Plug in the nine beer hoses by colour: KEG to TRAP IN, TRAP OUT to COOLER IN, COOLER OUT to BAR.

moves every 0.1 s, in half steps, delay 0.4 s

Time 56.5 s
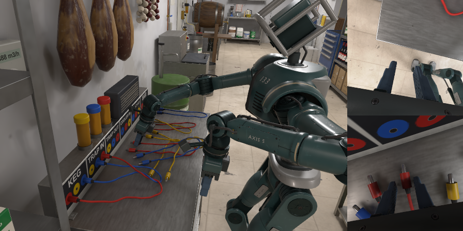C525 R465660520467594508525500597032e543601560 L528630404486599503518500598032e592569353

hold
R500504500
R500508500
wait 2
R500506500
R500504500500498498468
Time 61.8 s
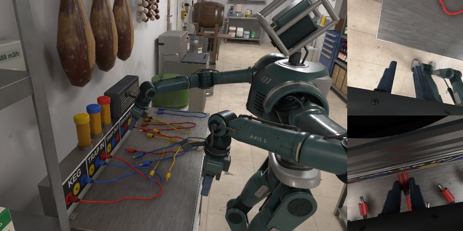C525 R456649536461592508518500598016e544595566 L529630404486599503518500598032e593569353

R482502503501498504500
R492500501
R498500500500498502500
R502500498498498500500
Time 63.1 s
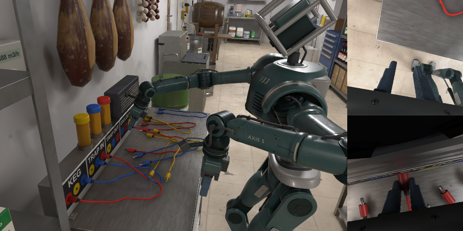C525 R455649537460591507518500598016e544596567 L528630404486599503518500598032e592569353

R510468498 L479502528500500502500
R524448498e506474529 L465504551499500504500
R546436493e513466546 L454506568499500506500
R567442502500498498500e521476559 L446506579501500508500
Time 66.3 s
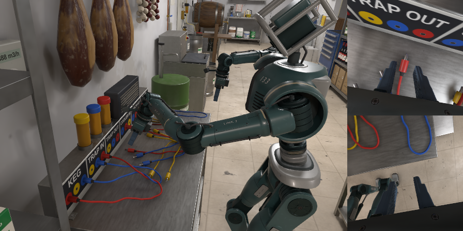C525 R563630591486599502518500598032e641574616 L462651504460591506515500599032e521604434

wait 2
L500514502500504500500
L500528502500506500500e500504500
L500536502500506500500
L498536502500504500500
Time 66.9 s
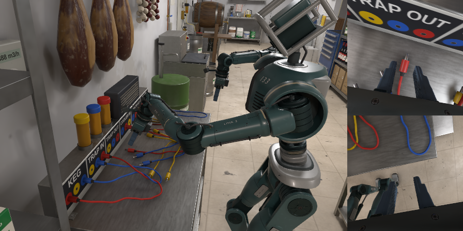C525 R563630591486599502518500598032e641574616 L462651503460591506515500599032e521604434

L500534502500504500500
L500528502
L500522500
L500516500
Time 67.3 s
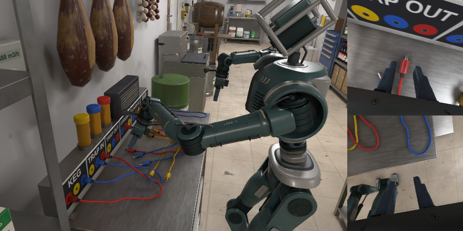C525 R563630591486599502518500598032e641574616 L462657504460591507518500598032e522606434

L500508500
hold
L500504500500500500468
hold
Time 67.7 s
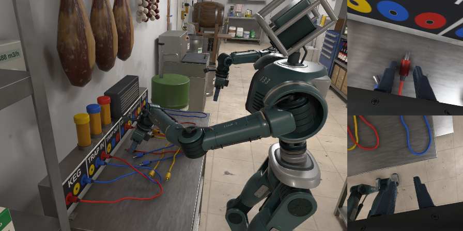C525 R563630591486599502518500598032e641574616 L462663504460591508520500598032e523608435

hold
hold
hold
hold
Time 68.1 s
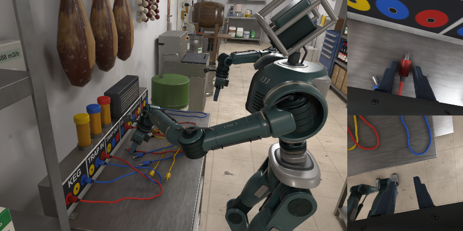C525 R563630591486599502518500598032e641574616 L462663505460591509520500598022e523608435

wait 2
L499488496
L500472498
L503452504
R500500500 L503444507
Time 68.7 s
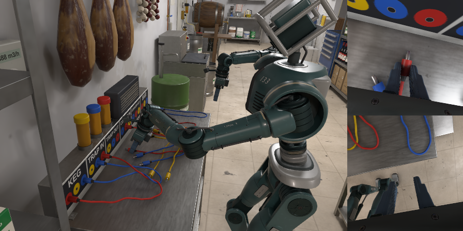C525 R563630591486599502518500598032e641574616 L462663504460591508520500598016e523608435

L492452512500498502500
L481468518
L472486515
L474498511
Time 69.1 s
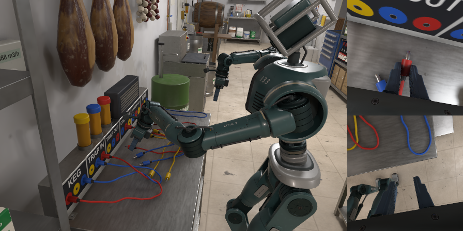C525 R563630591486599502518500598032e641574616 L463657504460591508520500598016e522606434

L485502505
hold
hold
L500500498
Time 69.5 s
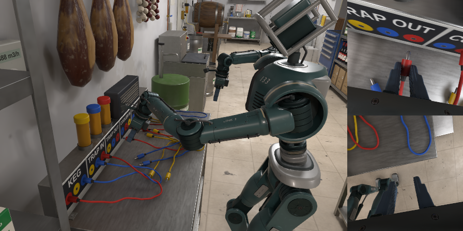C525 R563630591486599502518500598032e641574616 L458650507459591508519500598016e521602440

hold
L496500501
L491500504500502500500
L487498507
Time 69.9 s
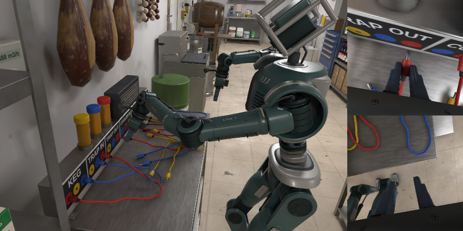C525 R563630591486599502518500598032e641574616 L457650508459591508519500598016e521601441

L487498507500502500500
L488498502
L488500500
L490500502
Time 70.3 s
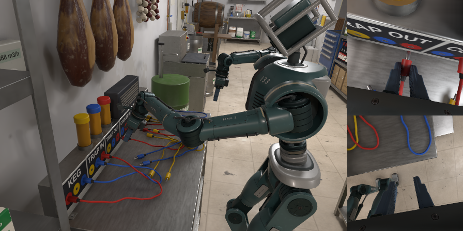C525 R563630591486599502518500598032e641574616 L455650508459591508520500598016e521601442

L490500502
L490498502
hold
hold
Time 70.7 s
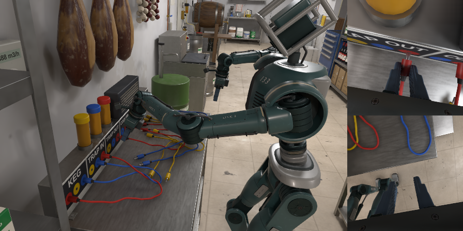C525 R563630591486599502518500598032e641574616 L453651509459591508520500598016e521600445

hold
L486500503
L480502504
L478502504501500504500
L474502505
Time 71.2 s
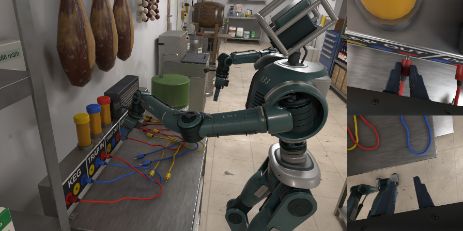C525 R563630591486599502518500598032e641574616 L453650509460591508520500598016e521599446

L471502506503500506500
L471502506
L472502505
L469502506
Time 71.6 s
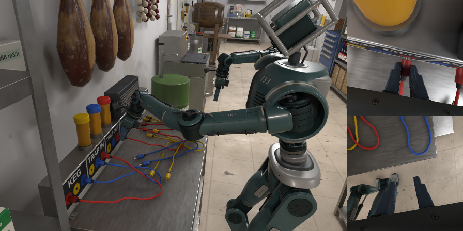C525 R564630591486599502518500598032e641574616 L451651509460591508520500598016e522599448

hold
L471502506
L478502504
L488500502501502506500
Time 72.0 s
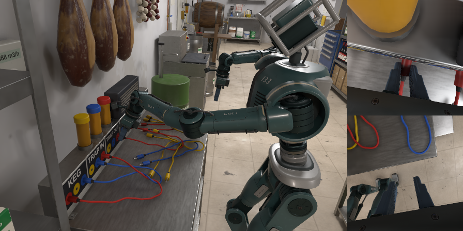C525 R564630591485599502518500598032e641574616 L450651510460591508520500598016e522598450

L494500501501502504500
L498500500
L498500500
hold
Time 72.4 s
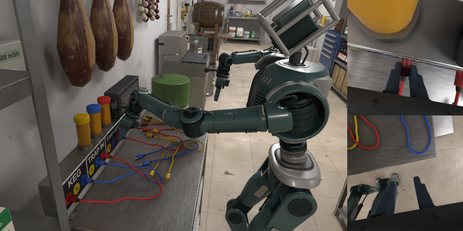C525 R564630591486599502518500598032e641574616 L450651510461592508520500598016e522598450

hold
L498500500500500502516
hold
L500500500
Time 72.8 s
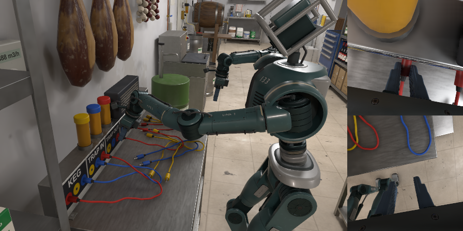C525 R563630591486599502518500598032e641574616 L450651510460591508520500598016e522599448

hold
hold
hold
L502490500e497490494
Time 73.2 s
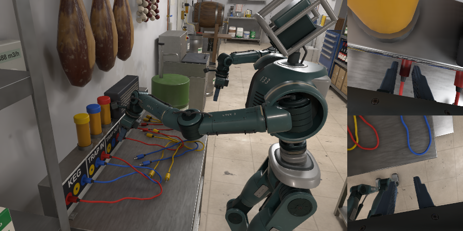C525 R563630591486599502518500598032e641574616 L450650510460591508520500598031e522599448

L508474499
L520456496
L535444493
L548444487500494500500
L555460478500482500500
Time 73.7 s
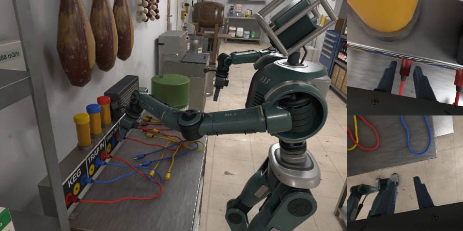C525 R563630591486599502518500598032e641574616 L451649510459591508520500598032e521597447

L550480472500474500500
L538496473500468500500
L526504475500466502500e500504488
L520506476500466502500
